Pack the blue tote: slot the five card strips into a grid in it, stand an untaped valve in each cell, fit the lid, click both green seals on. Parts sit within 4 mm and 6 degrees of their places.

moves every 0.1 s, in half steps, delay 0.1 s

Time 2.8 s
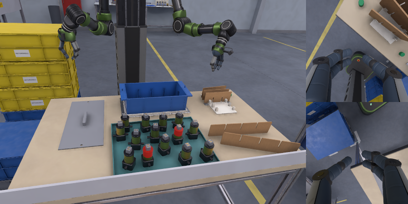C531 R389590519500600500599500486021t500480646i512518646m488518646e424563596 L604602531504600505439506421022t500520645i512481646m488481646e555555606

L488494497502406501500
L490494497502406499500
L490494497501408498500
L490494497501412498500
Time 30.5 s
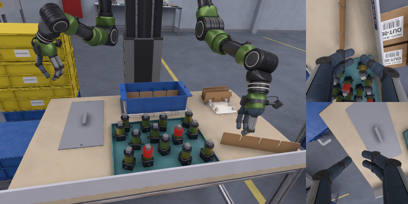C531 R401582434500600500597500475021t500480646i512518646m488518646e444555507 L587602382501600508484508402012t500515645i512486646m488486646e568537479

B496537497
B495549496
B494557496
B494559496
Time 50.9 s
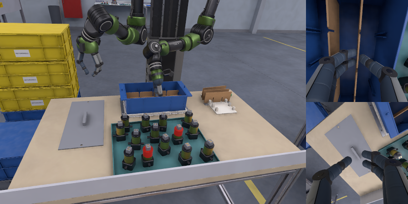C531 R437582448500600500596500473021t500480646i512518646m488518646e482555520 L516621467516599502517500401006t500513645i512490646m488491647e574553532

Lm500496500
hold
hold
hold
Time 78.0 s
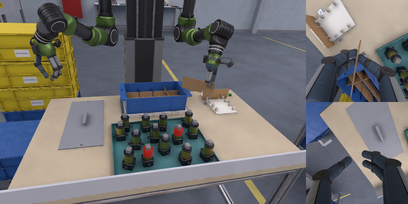C531 R399582434500600500596500473021t500480646i512518646m488518646e444555506 L569593452509599513449515415000t500508644i512494646m488493646e552555541

L329492506496572507500
L330492525496572507500
L332494538496570507500
L337498545498568508500
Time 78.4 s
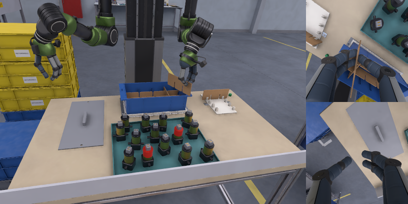C531 R399582434500600500596500473021t500480646i512518646m488518646e444555506 L539591451510599506417512445000t500508644i512494646m488493646e556555541

L344506547498564508500
L375524541500552506500
L411538530499536504500
L450536518501520504500
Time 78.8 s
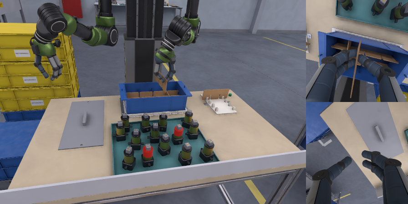C531 R399582434500600500596500473021t500480646i512518646m488518646e444555506 L518592457509600502404510472000t500508644i512494646m488493646e558555540

hold
hold
hold
hold
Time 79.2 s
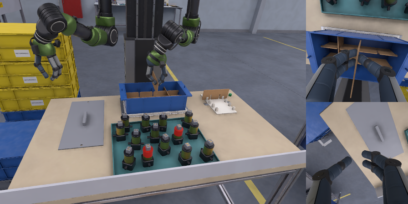C531 R399582434500600500596500473021t500480646i512518646m488518646e444555506 L512596459508600502402508481000t500508644i512494646m488493646e558555539

L501502502499496496500
L501502502500490494500
L501502502
L501502502
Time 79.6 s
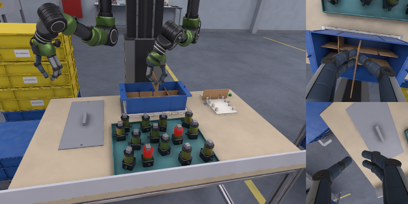C531 R399582434500600500596500473021t500480646i512518646m488518646e444555506 L512597459510599502403510478000t500508644i512494646m488493646e559555539

L501508502501498498500
L501516502
L501526502
L501532502
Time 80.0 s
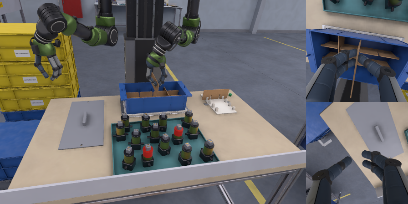C531 R399582434500600500596500473021t500480646i512518646m488518646e444555506 L512599459511599502403511476000t500508644i512494646m488493646e559555539

L501534502
L501532502
L501528502
L501522502
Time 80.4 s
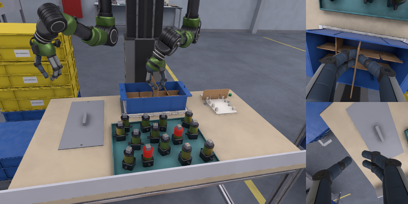C531 R399582434500600500596500473021t500480646i512518646m488518646e444555506 L512604459511599503403511476000t500508644i512494646m488493646e559555540

L501516502
L501514502
L501514502
L501514502
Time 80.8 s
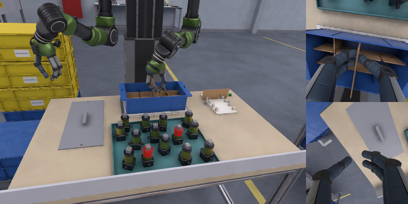C531 R399582434500600500596500473021t500480646i512518646m488518646e444555506 L512607459511599503403511476000t500508644i512494646m488493646e559555540

L501516502
L501516502
L501514502
hold
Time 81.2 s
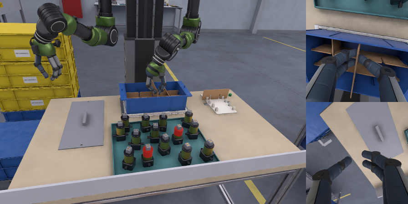C531 R399582434500600500596500473021t500480646i512518646m488518646e444555506 L512609459511599503403511477000t500508644i512494646m488493646e559555540

hold
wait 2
L499508502t500490496m500509496
L499518502
L499532502
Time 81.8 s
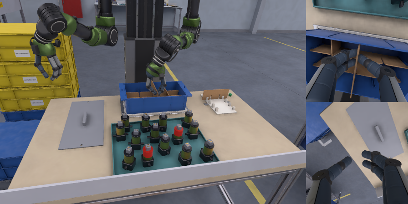C531 R399582434500600500596500473021t500480646i512518646m488518646e444555506 L512610459511599503403511476000t500509645i512494646m488493646e559555540

L501540502
L501544502
L501542502
L499534502
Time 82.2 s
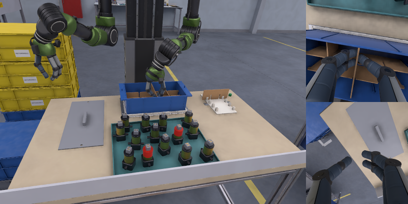C531 R399582434500600500596500473021t500480646i512518646m488518646e444555506 L512616459511599503403511477000t500509645i512494646m488493646e559555540

L499524502
L499514502
L501508502
hold
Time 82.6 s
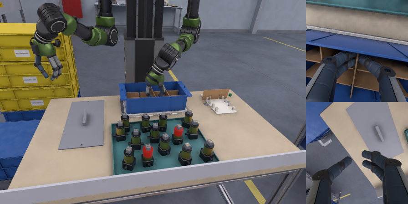C531 R399582434500600500596500473021t500480646i512518646m488518646e444555506 L512621459511599503403511476000t500509645i512494646m488493646e559555540

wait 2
Lt500492497i500508497m500507498
Lt500497499i500503499m500502499
Lt500501500i500499500m500499500
Lt500502500i500498500m500498500
Lt500503500i500497500m500497500
Lt500504500i500496500m500496500
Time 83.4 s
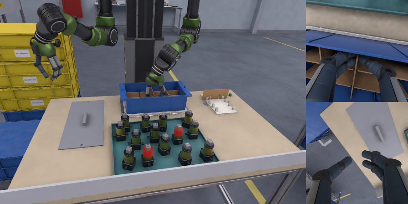C531 R399582434500600500596500473021t500480646i512518646m488518646e444555506 L512621459511599503403511476003t500511645i512492647m488491646e559555540

Li500496500
Li500495500m500497500
hold
hold
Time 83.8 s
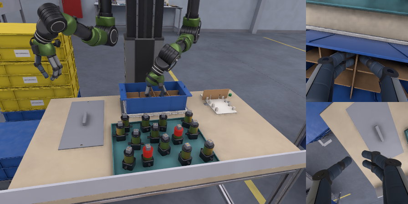C531 R399582434500600500596500473021t500480646i512518646m488518646e444555506 L512621459511599503403511476010t500514645i512487647m488487646e559555540

Lm500499500
hold
Lt500501500
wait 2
L499474502
L501444502
L505404497500498500500
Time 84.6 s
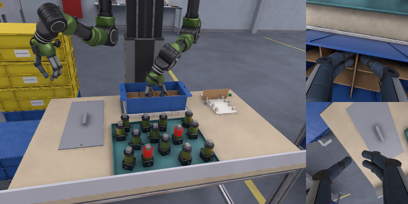C531 R399582434500600500596500473021t500480646i512518646m488518646e444555506 L512618459511599502403511476012t500515645i512486647m488486646e559555540

L517382490500494500500
L548402459500482500500
L581438429500470500500
L607478402500462500500
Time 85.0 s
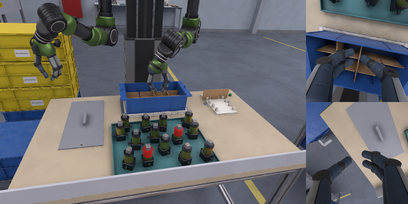C531 R399582434500600500596500473021t500480646i512518646m488518646e444555506 L516604456510599503405511472012t500515645i512486647m488486646e558555540

L620496391500458500500
L625506389500456500500
L627510389498456499500
L633512397498452499500
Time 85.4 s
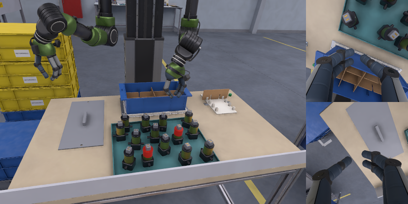C531 R399582434500600500596500473021t500480646i512518646m488518646e444555506 L534603438509599506414510451012t500515645i512486647m488486646e555556531

L640514409498450499500
L649514439498442499500
L656516474498438499500
L656518521499436498500
